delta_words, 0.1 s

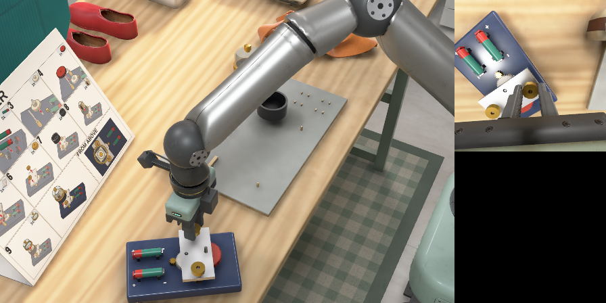R -60 948 707, 1 100 1, 39 -1 92, 24. Base. Camera 1027, 0 73 69, 100 0 0

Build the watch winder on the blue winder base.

R down 4 close 24
